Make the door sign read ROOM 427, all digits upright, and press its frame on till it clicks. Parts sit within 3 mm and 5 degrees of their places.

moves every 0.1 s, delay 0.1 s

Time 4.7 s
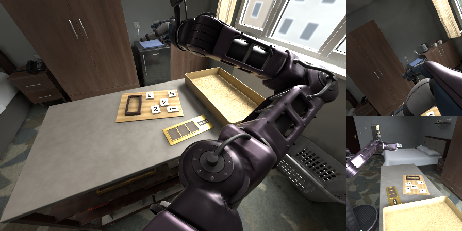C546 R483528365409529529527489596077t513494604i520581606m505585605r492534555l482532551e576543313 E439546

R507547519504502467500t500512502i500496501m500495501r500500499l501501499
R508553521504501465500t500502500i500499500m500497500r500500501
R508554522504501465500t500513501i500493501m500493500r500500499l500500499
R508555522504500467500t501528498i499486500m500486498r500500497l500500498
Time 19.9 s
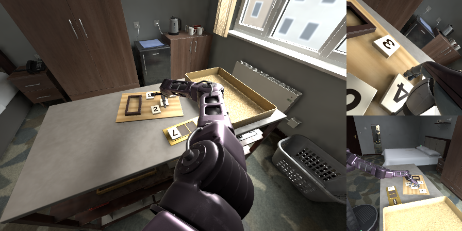C546 R485634412500600500482500598080t513492604i520585605m505586605r491534556l482533550e533570341 E439546

Rt500503501i500501500m501500500
Rt500515501i500496501m500496500r500500498l500500499
Rt501527499i499489501m500489499l501500498
Rt501530498i499485501m500485499r500500497
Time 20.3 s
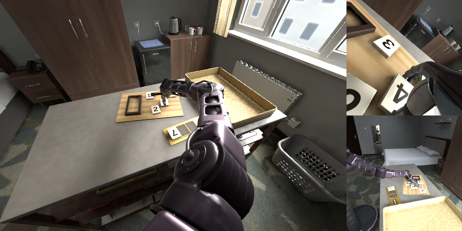C546 R485634412500600500482500598066t513500605i520579606m505579605r491534555l482533550e533570341 E439546

Rt502530497i499483500m500483498l501500498
R499498499i499482500r500500498l501500498
R499496499i499483500r500500498
R500492498i499484500r500500498l500500498
R502487497502500500500
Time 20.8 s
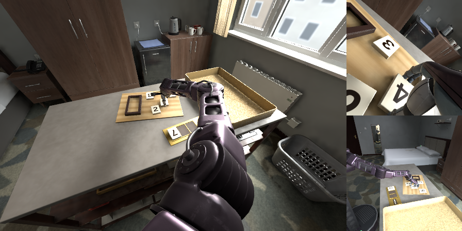C546 R485634412500600500482500598064t513501605i520578606m506578605r492534552l483533547e533570341 E439546

R508482490505499500500t502531497r500500498l500500498
R517479479508497501500
R527479465510495501500
R536481453510493500500r500501498l500501499
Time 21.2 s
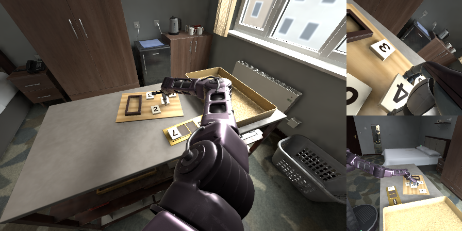C546 R488628409499600506481494598064t513502605i520578606m506578605r492534549l482533544e540563340 E439546

R541486445508491499500
R544492442504491498500
R544498442501491497500
R545503443498491496500
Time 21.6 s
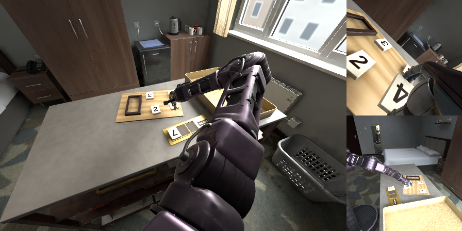C546 R502622391499598518471482594064t513501605i520578606m506578605r492534548l482534544e555541333 E438546

R543507445496491495500
R541510448495492495500
R534511457496493495500
R523510471497495496500
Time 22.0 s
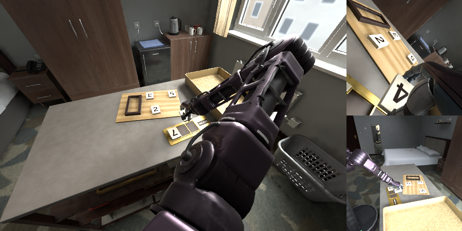C546 R519624370502599515460487591064t513501605i520578606m506578605r492534548l482534543e564531323 E439546

R513509484
R505507493
R501504498499500499500
hold
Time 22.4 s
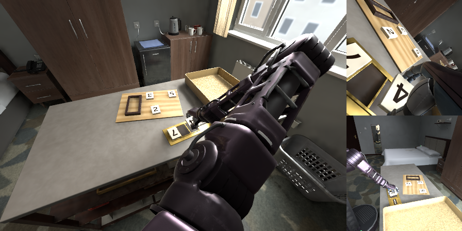C546 R526628362505599513455490589064t513501605i520578606m506578605r492534548l482534543e567530319 E439546

hold
hold
R499504499499500501500
R499509500498500501500
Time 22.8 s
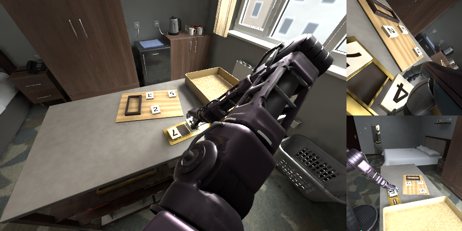C546 R526628362506599512455491589064t513501605i520578606m506578605r492534548l482534543e567530320 E439546

R498510500
R498508500
R499504499
R499502497
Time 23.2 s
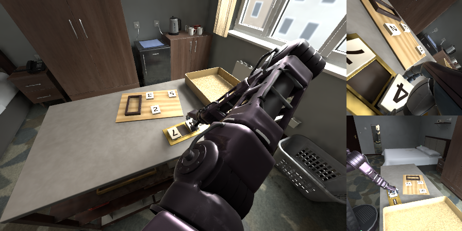C546 R526632362505599511455493589064t513501605i520578606m506578605r492534548l482534543e567533321 E439546

R498501496499500501500
R497501495498500501500
R498502498495500502500
R499503499493500503500
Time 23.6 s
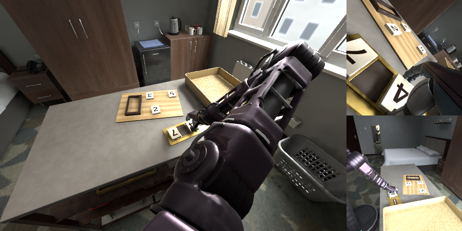C546 R525633361504600509456493589064t513502605i520578606m505579605r492534548l482534543e567534321 E439546

R500503500492500504500
R500502500493500503500
R500501500495500502500
R499501500
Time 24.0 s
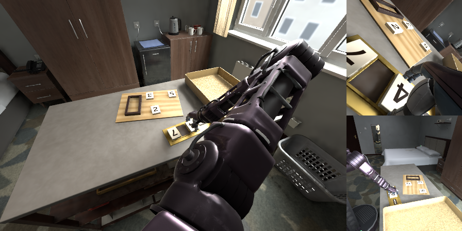C546 R526634362499600500456500590064t513502605i520578606m505578605r492534548l482534543e566533321 E438546

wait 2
Rt502523498i500487500m499488499r500501500l500501500
Rt501508500i500496500m500496500
Rt500499500i500501500m500501500r500499500l500499500
Rt500497500i500503500m500503500r500499500l500499500
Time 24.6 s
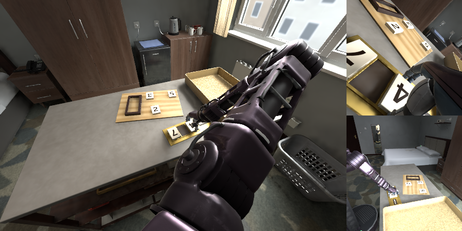C546 R526634362499600499456501590066t513501605i520579605m505579605r492535548l482535543e566533322 E439546

Rt500496500i500502501m500505500
Rt500490499i500506500m500511500r500500503l500500502
Rt500492499i500507499m500509500r500499503
Ri500506498m500504500r500500506l501499505
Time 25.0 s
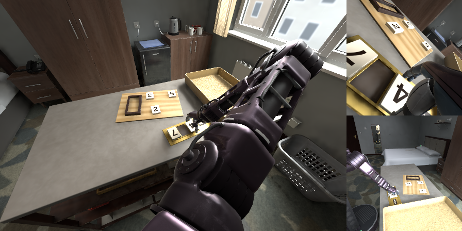C546 R526634362499600498456501590080t513493604i520585606m505588605r492534549l481534544e566533322 E439546

hold
hold
R500498500r500500502l500500501
R499494500i500503499l500500501
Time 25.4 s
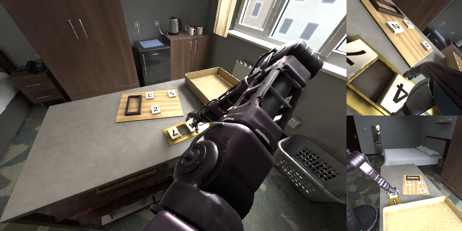C546 R526634362499600498456501590080t513490603i520586605m505590605r492534554l482533549e566533322 E439546

R499487499501500500500l500500501
R498479500506501499500
R498473503513504498500
R494473513522511499500
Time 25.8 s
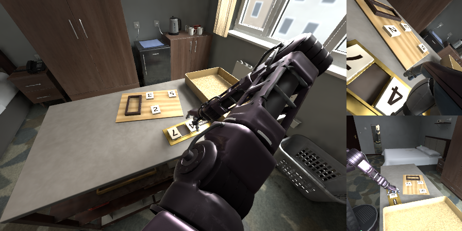C546 R526628362500600503457497590080t513490603i520588605m505590605r492534555l482533550e567530320 E439546

R490477525528520501500
R487485539523527505500
R486493545514530509500
R488499539506525509500
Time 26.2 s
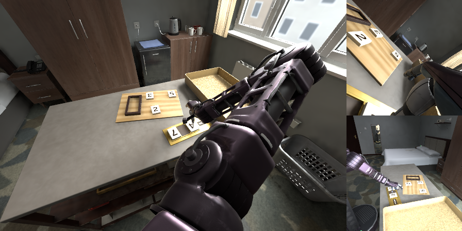C546 R523620374502595532483469593080t513490603i520588605m505590605r492534556l482533550e568534320 E438546

R491500526502517506500
R495499513501509503500
hold
hold
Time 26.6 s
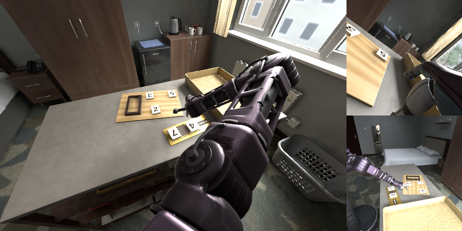C546 R520620384502594535505465594080t513490603i520588605m505590605r492534556l482533550e564541326 E439546

hold
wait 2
R498500499
hold
hold
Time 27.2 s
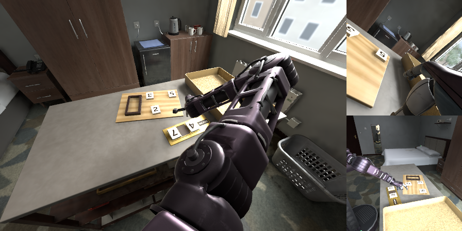C546 R520620384502594535505465594080t513490603i520588605m505590605r492534556l482533550e564542326 E439546

hold
B500500501
B499496509
B498490525
R500501501 B498483542
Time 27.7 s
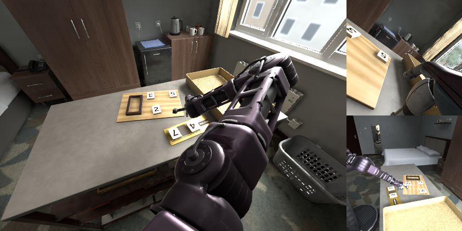C546 R520620384502594535505465594080t513490603i520588605m505590605r492534556l482533550e564542326 E439546

B497477557
B497473565
B497471569
B497472567
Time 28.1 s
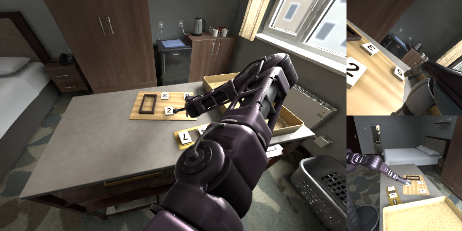C546 R520621384501594535505465594080t513490603i520588605m505590605r492534556l482533550e565542324 E439546

B497475560
B498481546
B498488530
B499495514
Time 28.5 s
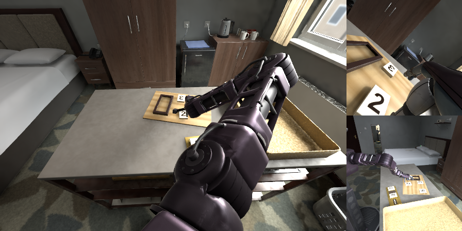C546 R520621383502594535505465594080t513490603i520588605m505590605r492534556l482533550e564542325 E438546

hold
hold
hold
hold
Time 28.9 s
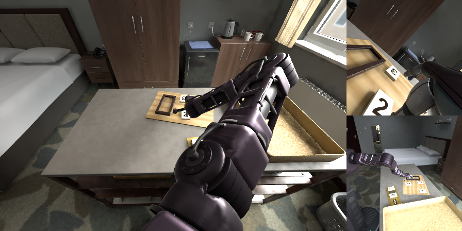C546 R520620384502594535505465594080t513490603i520588605m505590605r492534556l482533550e564542327 E439546

hold
hold
R499500499499500500500
R499504500492500500500
R498509502485500500500
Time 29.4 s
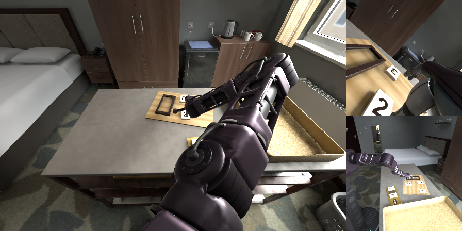C546 R520621384501594535505465594080t513490603i520588605m505590605r492534556l482533550e564542326 E439546

R497515503479500501500
R495520502477500501500
R496522502482500501500
R497522501488500501500
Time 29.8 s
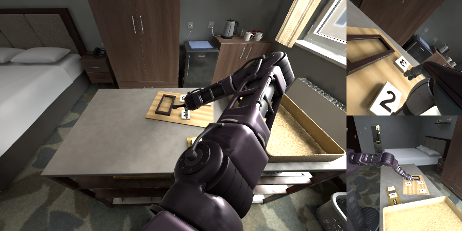C546 R519626384501599511505489599080t513490603i520588605m505590605r492534556l482533550e562542328 E439546

R499517500
R499512499498500500500
hold
R499502499
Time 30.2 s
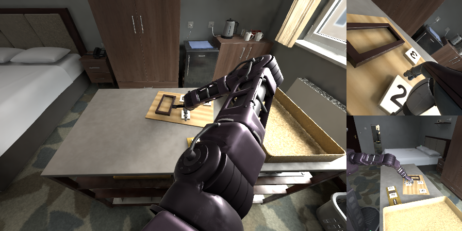C546 R518633384500600500505500600080t513490603i520588605m505590605r492534556l482533550e559544331 E439546

hold
hold
Rt500511501i500488501m500488500
hold
Rt500513500i500489500m500488500
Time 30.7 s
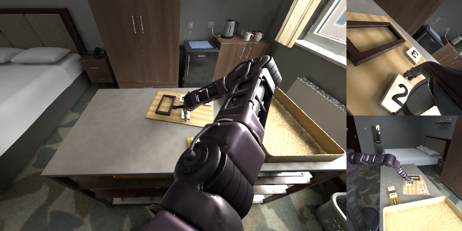C546 R518634384500600500505500600080t513493604i520585606m505586605r492534556l482533550e558545331 E439546

Rt500505501i500501500m500499500
Rt500517501i500496501m500495500r500500498l500501499
Rt501528499i499488501m500488499l501500498
R500498499t501529498i499485501m500485499r500500497l501500498
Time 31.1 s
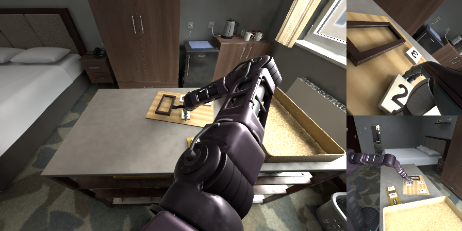C546 R518634384500600500505500600066t513501605i520579606m505580605r492534555l482533550e558545331 E439546

R500496499t502530497i499482500m500483498l501500498
R500492499i499483500r500500498l500500498
R500488498501499500500r500500498l500500498
R501483495503493500500r500500498l500500498
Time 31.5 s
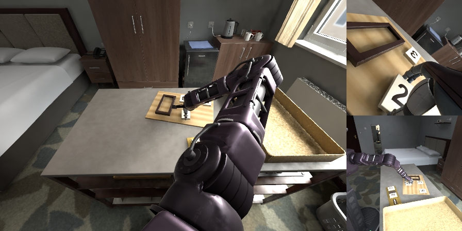C546 R518633384500600500505500600064t513502605i520578606m505578605r492534552l483533547e559544330 E439546

R503481491505485499500
R506481485506475498500r500500498l500501498
R508482480507467497500
R510486477507462496500
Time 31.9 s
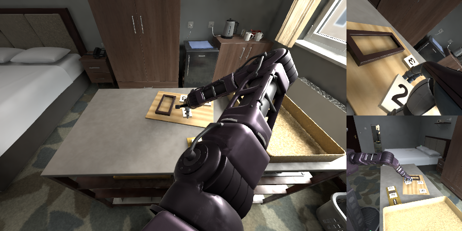C546 R520626381501600505487495599064t513501605i520578606m505578605r492533550l482533545e563538326 E439546

R510491476507459495500r500501499l500501499
R511496476505459494500
R511498476502458493500
R511500476500458493500r499501499
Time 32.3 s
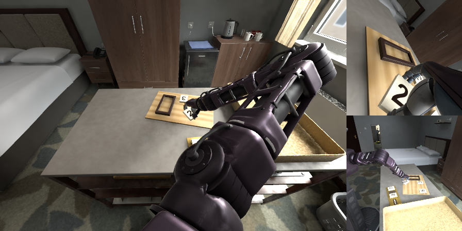C546 R524622373501599516439489578064t513501605i520578606m505578605r492534548l482535543e571533316 E439546

R510501477499458492500
R510501477499458492500
R510501477498459492500
R510500477498459493500
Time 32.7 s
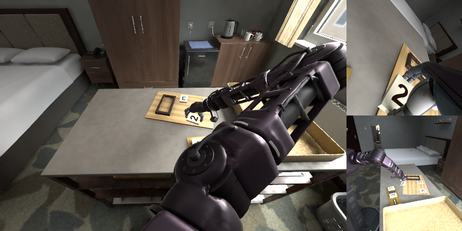C546 R528623364502599517406497534064t513501605i520578606m505578605r491535548l482535543e574532312 E438546

R510499478497459493500
R510498478497458493500
R510499478498458492500
R509499478498459492500e493499508
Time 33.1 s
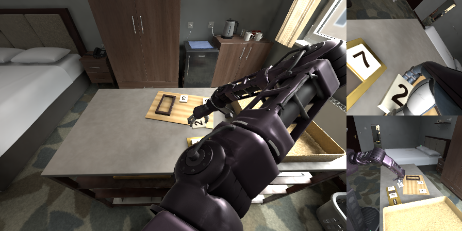C546 R532622355503599516402506480064t513501605i520578606m505578605r491535548l482535543e573531313 E438546

R509499478497459493500
R509500478496458494500
R510502478494458496500
R510505478492458498500
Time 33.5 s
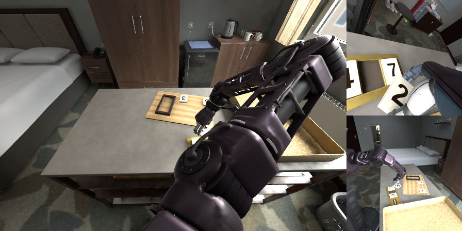C546 R537622347503599515429512431064t513501605i520578606m505578605r491535548l482535543e570530316 E439546

R510507479490458501500
R509507480489459503500
R509506481489461505500e488508515
R507505484491467506500e485503515
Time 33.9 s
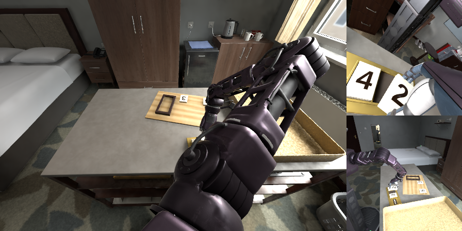C546 R541624338498600504476503403064t513501605i520578606m505578605r491535548l482535543e567532321 E439546

R505505488492477506500e485502514
R502505493495488504500e488500510
R500504497497495502500e492501507
Re495501504
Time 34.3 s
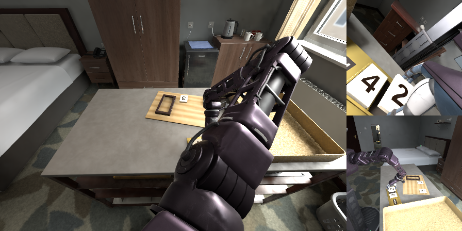C546 R544627333491599491510492401064t513501605i520578606m505578605r491535548l482535543e562533325 E439546

hold
R499500499
hold
hold
R499506500
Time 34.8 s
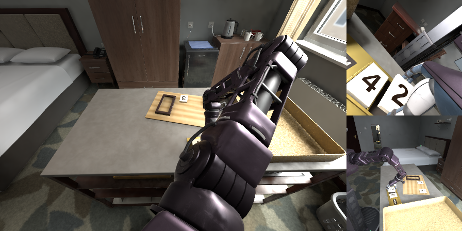C546 R544627333490599490511491401064t513501605i520578606m505578605r491535548l482535543e561532326 E439546

R498512501500501500500
R498514501
R498510501
R499505500
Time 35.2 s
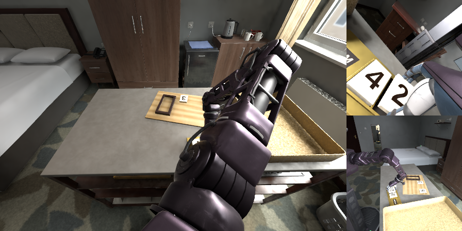C546 R543631333490599490510491401064t513501605i520578606m505578605r491535548l482535543e560535328 E439546

R500502500
R502500502502500499500
R502500503503500498500
R501501501504500496500
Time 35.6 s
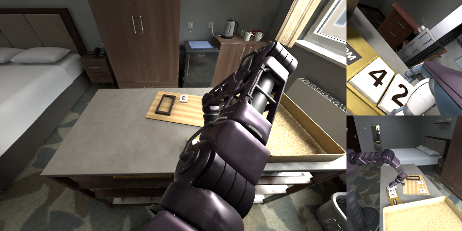C546 R544632334490599490510491401064t513501605i520578606m505578605r491535548l482535543e559536328 E439546

R499502499505500494500
R498503498506500494500
R498503498506500494500
R498502498
